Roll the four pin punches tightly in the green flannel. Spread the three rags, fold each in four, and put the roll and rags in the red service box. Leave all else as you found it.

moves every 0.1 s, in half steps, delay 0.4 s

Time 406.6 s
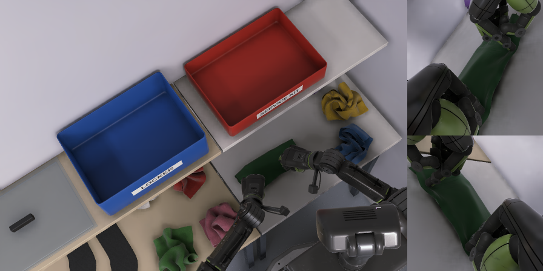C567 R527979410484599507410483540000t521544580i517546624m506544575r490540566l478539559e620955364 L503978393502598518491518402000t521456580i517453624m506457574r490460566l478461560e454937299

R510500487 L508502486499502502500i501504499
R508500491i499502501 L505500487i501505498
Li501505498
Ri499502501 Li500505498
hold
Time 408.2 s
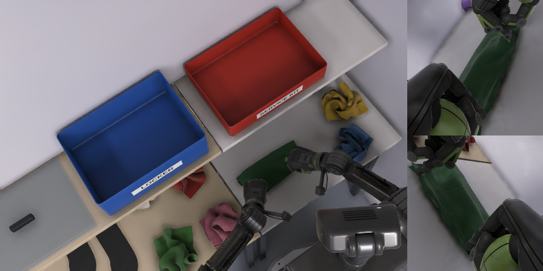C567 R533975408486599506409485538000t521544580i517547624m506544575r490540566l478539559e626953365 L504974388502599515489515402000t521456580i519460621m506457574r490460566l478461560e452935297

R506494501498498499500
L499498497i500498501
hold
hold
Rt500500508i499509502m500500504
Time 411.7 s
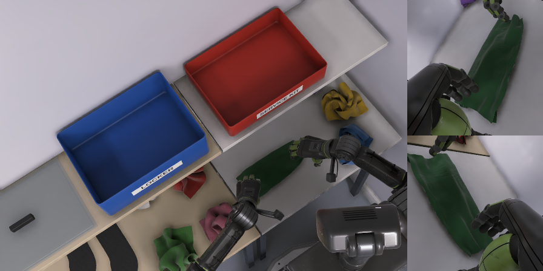C567 R542969413493600503407493537060t515507625i521581625m504584625r488585622l473580610e631948373 L499967384501600507488507401062t515493625i521417626m504415626r487416622l472416609e446929297

R493504496501512498500t500511500i500497500m500495500r500495500l500498500 L508506502498488499500t500489500i500506500m500506500r500505500l500504500
R493504496501512498500t500511500m500497500r500496500 L506504501498488499500t500488500m500503500r500504500
R491504495500510500500t500503500i500496500 L506504501499488502500t501496499i500504499m500502499
R494504494500510500500t501512497i499492498m500495499r500499500 L506504501499490502500t501487497i500508498m500505499
R494504494499512497500t500505499i500497500m500498500 L506504501498490499500t500494498i500502499m500502499e509506512
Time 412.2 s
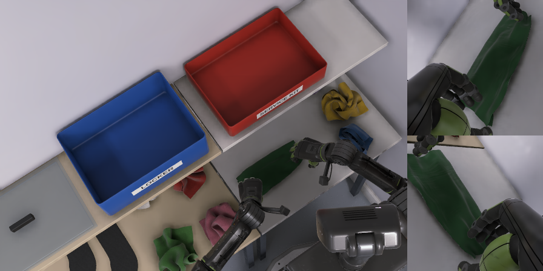C567 R540970413494600502411494545035t515517624i521566625m504568625r488569622l473568610e627951370 L500969385500600507498507400037t515484625i521432626m504432626r487431622l472429609e450933299

R494504494499512497500t501515496i500494498m500496499 L508504502498488499500t501486497i500505499m500503499
R493504496500510500500t500500501i500502500m500501500 L508504502499488502500t500504501i500496501m500498500
R493504496500510500500t499496502i500505501m500502501 L506506501499488502500t500504502i500496501m500498501
R494502494499510497500m500503501 L506504501500490500500
R496502495499508497500 L504502500500494500500
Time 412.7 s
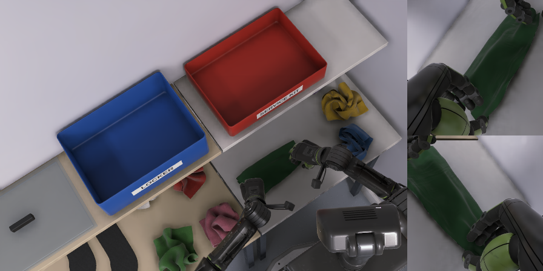C567 R538972412496600503417495556015t516532623i521560625m504563625r488565622l472568610e623954367 L502971386500600505510505401015t515468623i521439624m504438625r487435622l472432609e453936302

R498500499500504500500t500498500i500501500 L503500499500496500500
hold
hold
hold
hold
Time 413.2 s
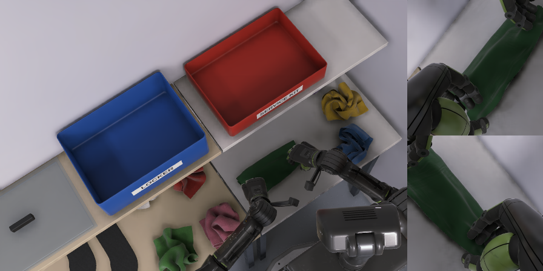C567 R536973411498600503422497562020t515530625i521565625m504564625r488565622l472568610e619955365 L503972387499600504518504402020t515471624i521436625m504436625r487435622l472432609e457938304

R499502497 L501500498
R499506497 L501504498
R499508497 L501508498
R499510497 L500510500498500499500
R499512497 L500512500
R501512498 L501512498
R501510498 L501508498
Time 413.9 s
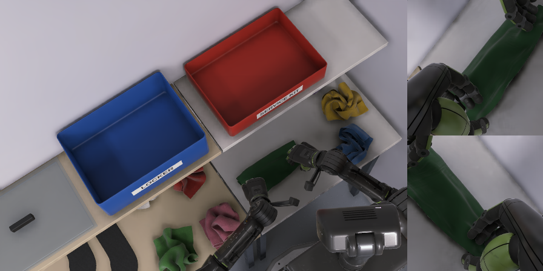C567 R536974411498600502422497563021t515529624i521565625m504565625r488565622l472568610e619955364 L503973387499600504519504402021t515471625i521435625m504436625r487435622l472432609e457939304

R501506498 L501506498
R499502497
hold
hold
hold
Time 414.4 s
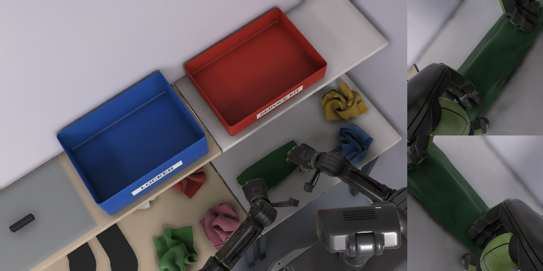C567 R536977411497600502422496563021t515529624i521565625m504565625r488565622l472568610e620956363 L504976387500600503519503402021t515471625i521435625m504436625r487435622l472432609e458939303

hold
R500500500
L500500500
R501502498 L500502500
L501504498
R503502499
hold
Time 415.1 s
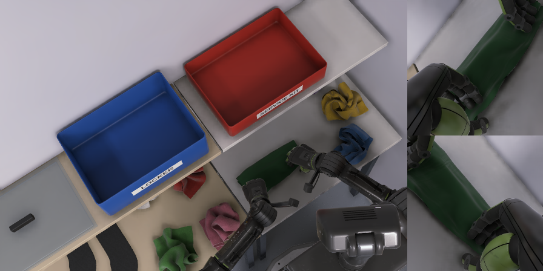C567 R536978411497600502422497563021t515529624i521565625m504564625r488566622l472568610e620956362 L504977387500600503519503402021t515471625i521435625m504436625r487435622l472432609e458940303

Rm500501500
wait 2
Rt500504500i500496500m500495500r500495500l500494500 Lt500494500i500504500m500505500r500505500l501506500
L500500500
Rt500504500i500495500r500495500l500494499 Lt500494500i500505500m500505500r500505500l500506500
Rt500504500i500495500m500495500r500495500l500494499 Lt500495500i500505500m500506500r500505500l500506500
Rt500504500i500495500m500495500r500495500l500494500 Lt500495500i500505500r500505500l500505500
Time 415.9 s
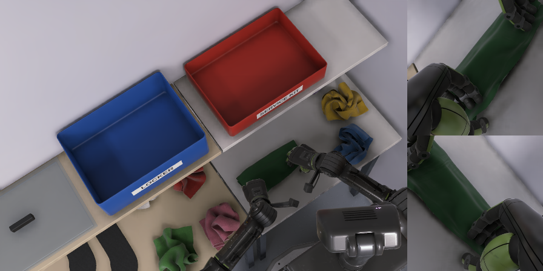C567 R536978411497600502422496563021t515529624i521565625m504565625r488565622l472567610e620956362 L504977387500600503519503402020t515471625i521435625m504436625r487435622l472432609e458940303

Rt500505500i500495500m500495500r500495500 L498502499t500495500i500505500m500506500r500505500l500506500
Rt500505500i500495500m500495500r500494500l500495500 L499504497t500495500i500505500m500506500r500506500l500506500
Rt500505500i500494500m500495500r500495500l500494500 Lt499494500i500506500m500506500r500506500l500506500
R501504498t500505500i500494500m500495500r500494500l500494500 Lt499493499i500506499m500507499r500506500l500506500
Rt500505500i500493499m500495500r500494500 Lt499493499i500507499m500506499r500505500
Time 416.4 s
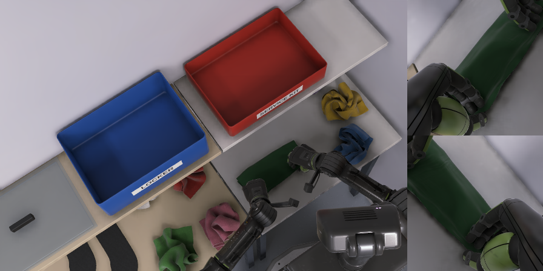C567 R536978411497600503422496563008t515534624i521558626m504556625r488557622l472557609e620956362 L504977387500600503519503402005t516463625i521443626m504444626r487444622l472442609e458940303

Rt500506500i500493498m500495500 Lt500493498i500504499m500503498
Rt500507499l501499500 L499506497t501485494i499508497m500505497
R501506498 Lt502477491i498512495m501508496
Rt501509497i499494498m500497499 L499504497t502474489i498514494m501509496
Rt502517493i498490496m501495497 Lt502476490
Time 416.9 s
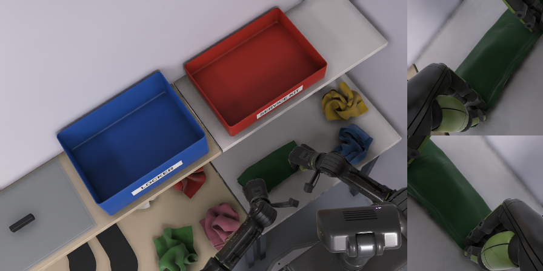C567 R536978411497600503422496563000t515540625i521552626m504550626r488550622l472550609e620956362 L504977387500600504519504402000t515460626i522447626m504449627r487451622l472450610e458940303

R503504499t503524489i498486494m501494496
R503504499
Rt503521491
R501506498 L499506497
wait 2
L499504497
hold
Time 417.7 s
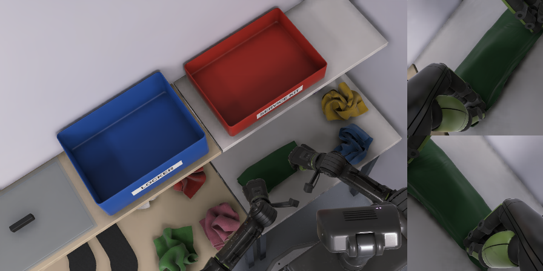C567 R536978411497600503422496563000t515545624i522551626m505547625r488547622l473549609e620956362 L504977387500600504519504402000t515457625i521447626m504450626r487453622l472451610e458940303

hold
hold
L499506497
hold
R501504498
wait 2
R500500500 L498500499497500501500
R499494502 L497494501
R498486503497502496500 L495486504497500501500
R495478504 L497478505
R495474504497500496500 L496474507497500498500
R497474505 L497474505
R497478505498500499500 L499480506497500501500
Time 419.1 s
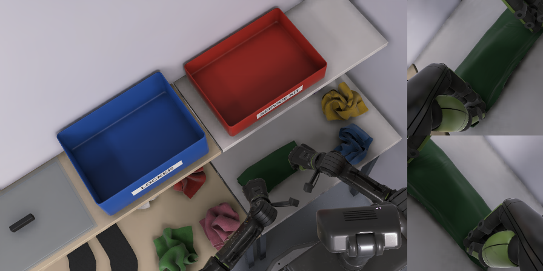C567 R536978411497600502422496563000t515546624i522551626m505547625r488547622l473549609e619956363 L503977387499600503519503402000t515457625i521447626m504450626r487453622l472451610e458940304

R498486503498500499500t501501500i499496499m500502500r500502500l500501500 L500484504
R499492502i499498499m500503500r500504500l500504500
hold
Rt501504499i499497499m500501500
Rt501504498
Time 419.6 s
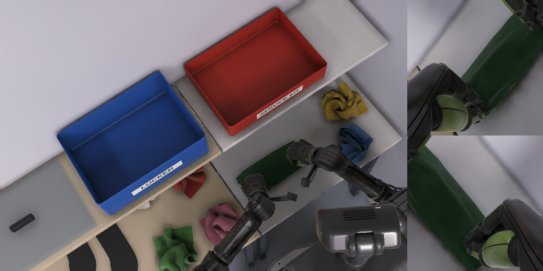C567 R535973413500600501423500563000t515546624i522551626m504547625r488547622l473549609e615955367 L502972389500600500519500402000t515457625i521447626m504450626r487453622l472451610e457938308

Rt500501499i500499500
hold
Rt500502499
Rt500503499
hold
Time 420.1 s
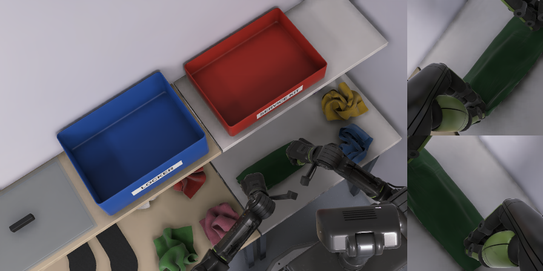C567 R534972413500600500423500563000t514543625i521551626m504550625r488551622l473553609e614955368 L502970389499600500519500402000t515457625i521447626m504450626r487453622l472451610e457938308

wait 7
Rt500502499i500499499
hold
Ri500498499
Rt500503499
Rt500502499i500498499r500501500
R501502498500502500500t500496500i500504500m499506501r500506500l499505500
R502506501t500487500i501513501m499513501r500511500l500508500
R502510505500504500500t500484501i501514501m500511501r500509499l500513500
R503512506i499511500m500511500r500509500
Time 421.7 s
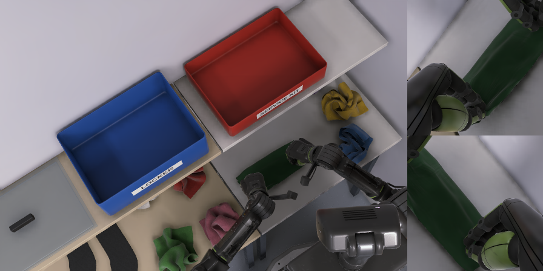C567 R534972413500600500423500563000t515543624i522552626m504550625r488551622l473553609e614955368 L502971389499600500519500402000t515457625i521447626m504450626r487453622l472451610e457938308

R502512505502504501500r500506500l500507500
R503512504502504501500t500498500
R502510501i499500500r500502500
R500508500500502500500
R500506500t500501500i500499500
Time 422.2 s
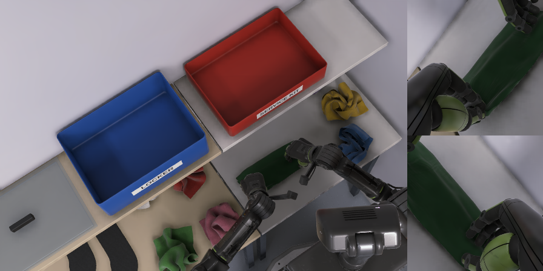C567 R535975414500600500424501565022t515528624i522566626m504563626r488563621l472566610e615956367 L502971389499600500519500402000t515457625i521447626m504450626r487453622l472451610e457938308

hold
hold
hold
R501500498
R501504498
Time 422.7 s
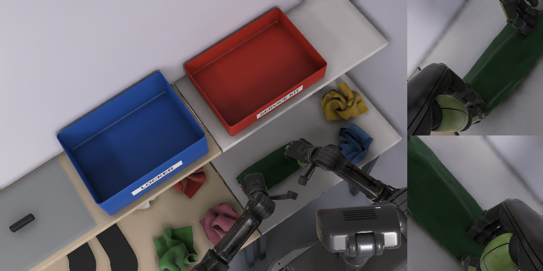C567 R535977415500600500426500567024t515527624i521566626m504566625r488566622l472568610e615956366 L502971389499600500519500402000t515457625i521447626m504450626r487453622l472451610e457938308

R501504498
R501504498
R501504498i499500499
hold
hold
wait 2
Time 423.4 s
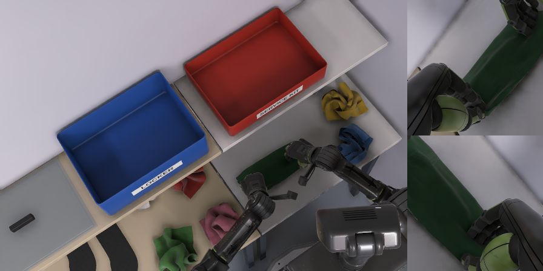C567 R535978415500600500426500567023t515528624i521566626m504565625r488566622l472568610e615956366 L502971389499600500519500402000t515457625i521447626m504450626r487453622l472451610e457938308

hold
Rt500505500i500497500m500496500r500495500l500494500
hold
R501504498t500505500m500496500r500495500l500494500
Rt500505500i500497500m500496500r500495500l500494500
Ri500497501m500496501r500495500l500494500
Rt500505500i500497501m500496501r500494500l501494500
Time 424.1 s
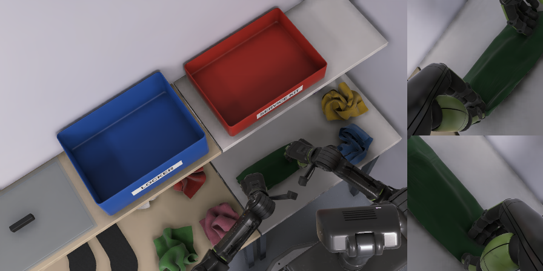C567 R535978415500600500426500567019t515530624i521565625m504563625r488564622l472565610e615956366 L502971389499600500519500402000t515457625i521447626m504450626r487453622l472451610e457938308

Rt500505500i500496500m500495500r500494500l501494500
Rt500505500i500494500m500494500r500494500l500494500
Rt500505500i500494500m500494500r500494500l500494499
Rt500506500i500494500m500494500r500494499
Rt500507499i500492499m500494499r500495499
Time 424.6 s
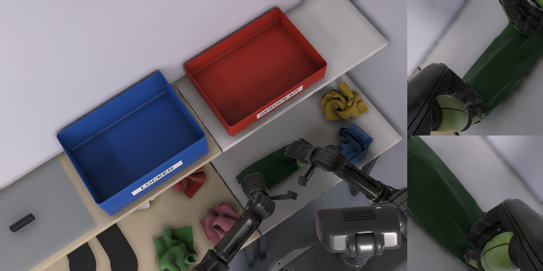C567 R534978415500600501426499567008t515537625i521561626m504558626r488556622l472556610e615956366 L502971389499600500519500402000t515457625i521447626m504450626r487453622l472451610e457938308

R505506496t500507499i500492499m500498499
Rt500503499i500492498
R504504497t500510497m501496498
Rt501518493i499490496m501493497
Rt502526489i499486494m501491496
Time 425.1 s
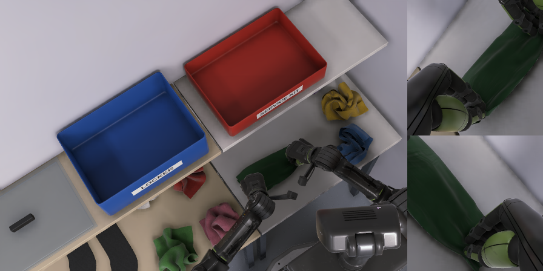C567 R534978415500600501426499567000t515540626i521556626m503553626r487548622l472549609e615956366 L502971389499600500519500402000t515457625i521447626m504450626r487453622l472451610e457938308

Rt502526489
hold
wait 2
R502506497
R502504497
hold
